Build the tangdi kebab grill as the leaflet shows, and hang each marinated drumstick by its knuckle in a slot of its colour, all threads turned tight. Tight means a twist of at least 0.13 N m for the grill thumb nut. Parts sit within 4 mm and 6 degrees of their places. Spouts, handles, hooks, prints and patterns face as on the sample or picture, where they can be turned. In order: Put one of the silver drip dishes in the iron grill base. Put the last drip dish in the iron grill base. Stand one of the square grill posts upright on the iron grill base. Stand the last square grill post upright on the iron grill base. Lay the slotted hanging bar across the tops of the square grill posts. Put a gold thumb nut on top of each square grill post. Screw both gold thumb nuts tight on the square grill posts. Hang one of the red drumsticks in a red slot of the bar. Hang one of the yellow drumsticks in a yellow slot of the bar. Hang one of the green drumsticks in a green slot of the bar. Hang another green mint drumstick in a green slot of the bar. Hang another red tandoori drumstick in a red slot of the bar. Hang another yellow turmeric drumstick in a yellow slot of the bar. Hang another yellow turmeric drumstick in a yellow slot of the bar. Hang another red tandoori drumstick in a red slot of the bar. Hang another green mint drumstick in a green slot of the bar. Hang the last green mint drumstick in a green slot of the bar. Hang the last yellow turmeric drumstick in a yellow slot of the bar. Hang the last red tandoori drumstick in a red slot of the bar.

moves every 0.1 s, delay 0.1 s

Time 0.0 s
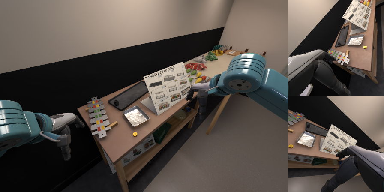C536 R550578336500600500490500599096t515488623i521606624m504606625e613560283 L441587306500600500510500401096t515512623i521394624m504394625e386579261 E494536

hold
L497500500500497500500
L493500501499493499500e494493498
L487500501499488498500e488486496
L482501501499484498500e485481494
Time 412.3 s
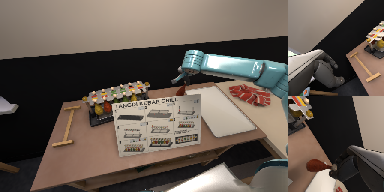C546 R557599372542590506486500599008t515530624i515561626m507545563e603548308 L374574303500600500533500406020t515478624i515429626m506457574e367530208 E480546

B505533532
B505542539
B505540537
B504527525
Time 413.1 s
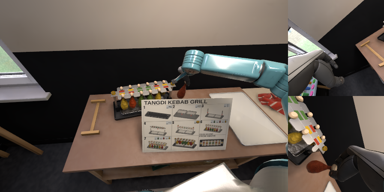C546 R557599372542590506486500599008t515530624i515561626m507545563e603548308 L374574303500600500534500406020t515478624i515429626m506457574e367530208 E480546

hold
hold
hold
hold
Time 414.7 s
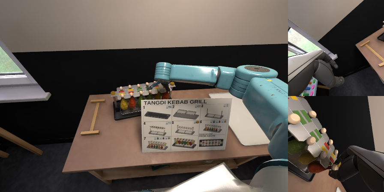C546 R534612377543590504494498600008t516530624i515561626m507545563e581557319 L374574303500600500534500406020t515478624i515429626m506457574e367530208 E480546

hold
hold
hold
hold
hold
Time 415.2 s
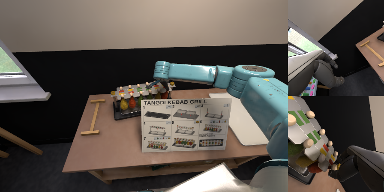C546 R534612378543590505494498600008t516530624i515561626m507545563e580557320 L374574303500600500534500406020t515478624i515429626m506457574e367530208 E480546

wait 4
R501500500
hold
hold
hold
R500501499
R500503499t500506498i501494498
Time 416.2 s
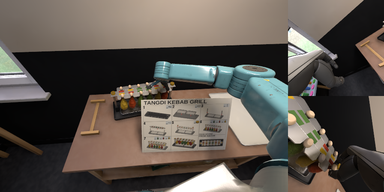C546 R534612378543590505494498600008t516530624i515561626m507545563e580557319 L374574303500600500534500406020t515478624i515429626m506457574e367530208 E480546

R500503499t500502500i500498500
Rt500499500i500501500
Rt500499500i500501500
Rt500498500i500502500
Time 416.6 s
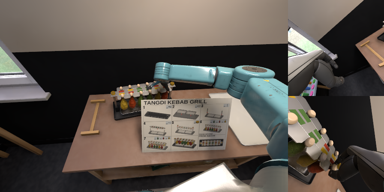C546 R534613378543590505494498600010t516529624i515562626m507545563e580557319 L374574303500600500534500406020t515478624i515429626m506457574e367530208 E480546

Rt500498500i500502500
Rt500494500i500508500m500500502
Rt500494500i500509500m500501504
Rt500496500m500499505
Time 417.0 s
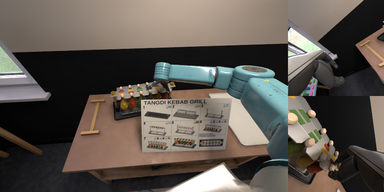C546 R534613378543590505494498600016t516525624i515567626m507545564e580557319 L374574303500600500534500406020t515478624i515429626m506457574e367530208 E480546

Rm500500506
Rm500499505
Rm500499505
R500498500m499499504
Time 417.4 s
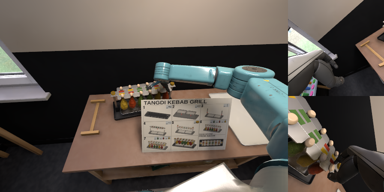C546 R534613378543590505494498600021t516522624i515572626m507544572e580557319 L374574303500600500534500406020t515478624i515429626m506457574e367530208 E480546

R500487500
R499477501500500501500
R492477508499497507500
R484485515497495513500
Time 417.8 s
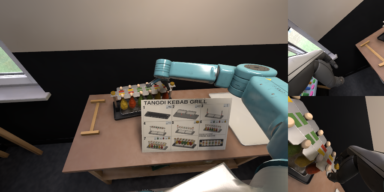C546 R533607378541591505493498600021t516522624i516572626m506544574e581555320 L374574303500600500534500406020t515478624i515429626m506457574e367530208 E480546

R480492519497494516500
R479497520497493517500
R479499520497493518500
R480499519497493517500
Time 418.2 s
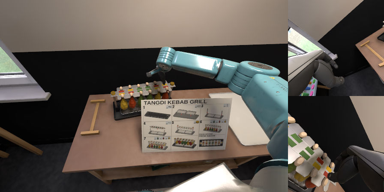C546 R524604386519598503484500599021t516522624i516572626m506544574e580555320 L374574303500600500534500406020t515478624i515429626m506457574e367530208 E480546

R484500515497494514500t499500500
R488500511498496510500
R494500506499498506500e498498501
R498500502
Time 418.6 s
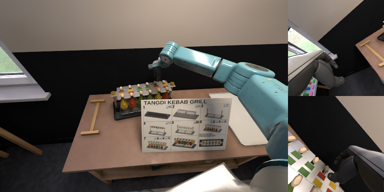C546 R517604392501600500477500597021t515522624i516572626m506544574e578555320 L374574303500600500534500406020t515478624i515429626m506457574e367529208 E480546

hold
hold
R500500500
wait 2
R500509500
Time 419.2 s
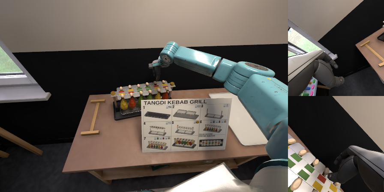C546 R517604392500600500477500597021t515522624i516572626m506544574e579555320 L374574303500600500534500406020t515478624i515429626m506457574e367530208 E480546

R500518500501500500500
R500523500
R500520500
R500512499
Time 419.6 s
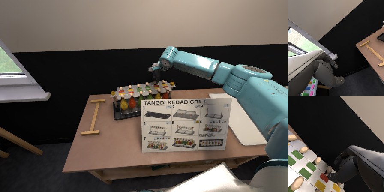C546 R517611392500600501477499597021t515522624i516572626m506544574e578559320 L374574303500600500534500406020t515478624i515429626m506457574e367530208 E480546

R499504500
hold
Rt500503500i499495499
Rt500505500i499493499
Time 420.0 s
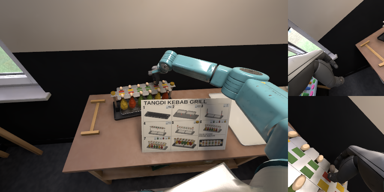C546 R517613392500600501477499597021t515522624i516572626m506544574e578559320 L374574303500600500534500406020t515478624i515429626m506457574e367530208 E480546

Ri500494500
Rt500504500i500495500
Rt500504500i500495500
Rt500504500i500494500
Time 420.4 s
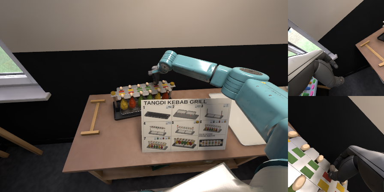C546 R517613392500600501477499597012t515527624i515565626m506544574e578559320 L374574303500600500534500406020t515478624i515429626m506457574e367530208 E480546

Rt500504500i500495500
Rt500501500i500499500
R500500499t500502499i500497499m500500499
R500501496m500500498
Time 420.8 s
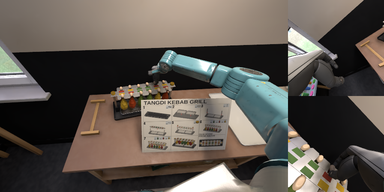C546 R517613392500600501477499597009t515529625i515562626m506544574e578559320 L374574303500600500534500406020t515478624i515429626m506457574e367530208 E480546

R499501494t500503499
R499500495t500501500i500499500m500499500
Rt500499500i500501500m500500501
Rt500498500i500502500
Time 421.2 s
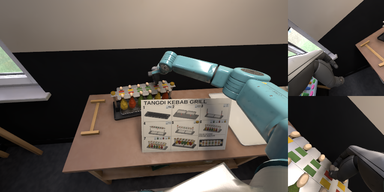C546 R517613390500600501477499597009t515529624i515562626m506544573e579559319 L374574303500600500534500406020t515478624i515429626m506457574e367530208 E480546

Rt500498500i500503500
Rt500497500i499504500
Rt500495500i499508500
Rt500494500i500508500
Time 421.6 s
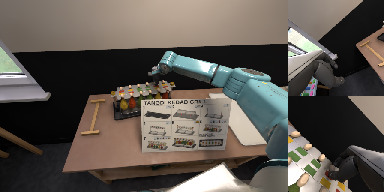C546 R517613390500600501477499597015t515525624i515566626m506544574e579559319 L374574303500600500534500406020t515478624i515429626m506457574e367530208 E480546

Rt500497500
Ri500502500
R500498500
R500490500
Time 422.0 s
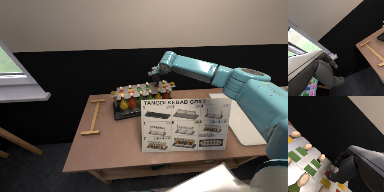C546 R517613390500600501477499597021t515522624i515572626m506544574e579559319 L374574303500600500534500406020t515478624i515429626m506457574e367530208 E480546

R497481499m500500501
R484479497
R471483496
R469490496
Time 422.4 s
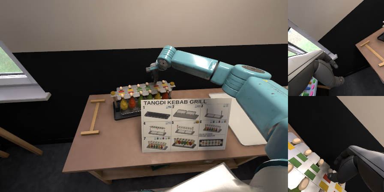C546 R511606389500600501477499597021t515522624i515571626m506544575e575557321 L374574303500600500534500406020t515478624i515429626m506457574e367530208 E480546

R476496496e482496506
R487498498
hold
hold
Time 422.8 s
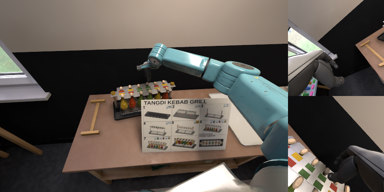C546 R504604388500600501477499597021t515522624i515571626m506544575e571556322 L374574303500600500534500406020t515478624i515429626m506457574e367530208 E480546

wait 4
R500509500499500500500
R500518500
R500523500
R500520501
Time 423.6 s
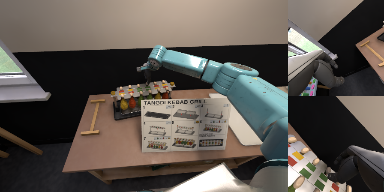C546 R504609388500600500477500597021t515522624i515571626m506544575e570558322 L374574303500600500534500406020t515478624i515429626m506457574e367530208 E480546

R500512501
R500505500
hold
Rt500503500i500496500
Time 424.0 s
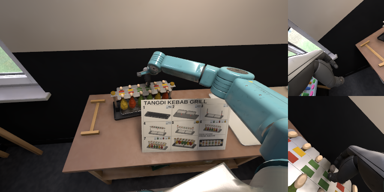C546 R504613389500600500477500597020t515522624i515571626m506544575e569560322 L374574303500600500534500406020t515478624i515429626m506457574e367530208 E480546

Rt500505500i500494500
Ri500494500
Rt500505500i500493500
Rt500504500i500494500
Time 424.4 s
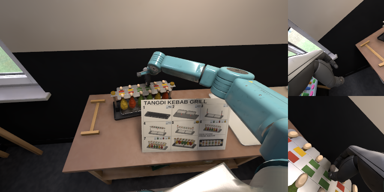C546 R504613388500600500477500597012t515527624i515564626m506544575e569560322 L374574303500600500534500406020t515478624i515429626m506457574e367530208 E480546

Rt500504500i500493500
Rt500505500i501493500
Rt501503499i501496498m500500499
Ri501497498m500500498
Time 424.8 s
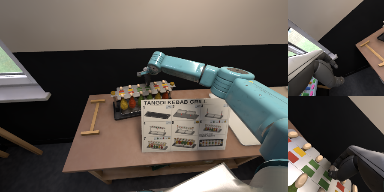C546 R504613389500600500477500597009t515528625i516561626m506544575e569560322 L374574303500600500534500406020t515478624i515429626m506457574e367530208 E480546

R499501498m500500497
R498500497t500502500i500498500
Rt500501500i500499500m500500501
R499500499t500499500i500500501
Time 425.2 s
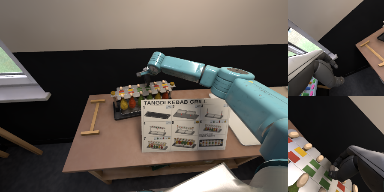C546 R504613388500600500477500597010t515528625i516561626m506544572e569560322 L374574303500600500534500406020t515478624i515429626m506457574e367530208 E480546

Rt500498500i500501500
Rt500498500i500502500
Rt500497500i500503499
Rt500494500i499507500
Rt500491500i499509500
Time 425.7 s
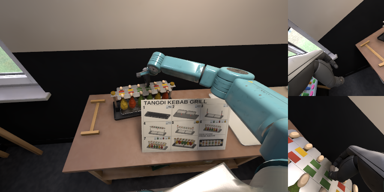C546 R504613388500600500477500597014t515525624i516563626m506544574e569560322 L374574303500600500534500406020t515478624i515429626m506457574e367530208 E480546

hold
Rm500499500
Rt500501500
Rt500504500
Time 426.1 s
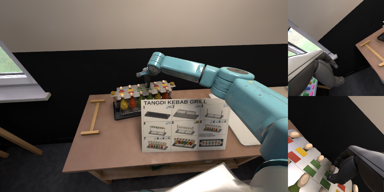C546 R504613388500600500477500597025t515518624i515572626m506544574e569560322 L374574303500600500534500406020t515478624i515429626m506457574e367530208 E480546

R500498500
R500488500t500503500
R496478499
R479479496
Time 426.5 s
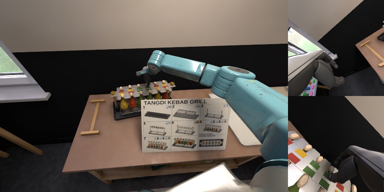C546 R503609387500600500477500597021t515522625i515572626m506543574e569558322 L374574303500600500534500406020t515478624i515429626m506457574e367530208 E480546

R461487491
R451493489e462495505
R451496489e460495503
R461498491
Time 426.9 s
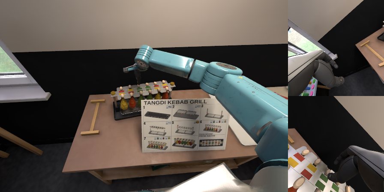C546 R485605384500600500477500597021t515522625i515572626m506543574e555556324 L374574303500600500534500406020t515478624i515429626m506457574e367530208 E480546

R472499493
R485499496
hold
hold
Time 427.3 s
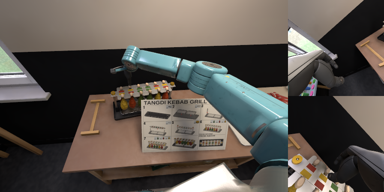C546 R477604382500600500477500597021t515522625i515572626m506543574e548556324 L374574303500600500534500406020t515478624i515429626m506457574e367530208 E480546

hold
hold
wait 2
R500509501
R500518501
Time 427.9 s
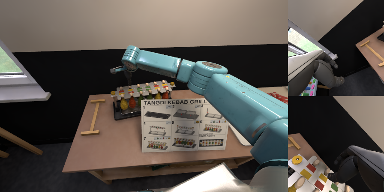C546 R478604382500600500477500597021t515522625i515572626m506543574e548557323 L374574303500600500534500406020t515478624i515429626m506457574e367530208 E480546

R500523501501500500500
R500520501
R500512501
hold
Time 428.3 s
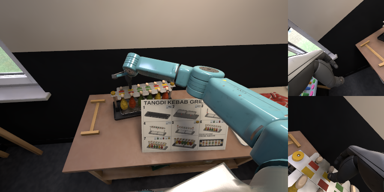C546 R478613382500600501477499597021t515522625i515572626m506543574e548560322 L374574303500600500534500406020t515478624i515429626m506457574e367530208 E480546

hold
Rt500503500i500495500
Rt500505500i500493500
Rt500505500i500493500
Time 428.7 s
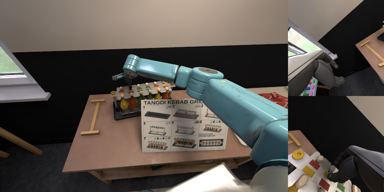C546 R478613382500600501477499597015t515525625i515567626m506543574e548561322 L374574303500600500534500406020t515478624i515429626m506457574e367530208 E480546

Rt500505500i500493500
R500501500t500505500i500493500
Rt500505500i501493500
Rt500502500i501496500
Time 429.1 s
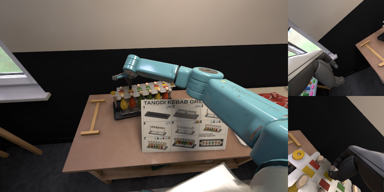C546 R477613382500600501477499597009t515528625i515562626m506543574e548561322 L374574303500600500534500406020t515478624i515429626m506457574e367530208 E480546

Rt500503499i501495498m500500499
Rm500500498
Rm500500497
R501501499t500502499i500498499m500500498
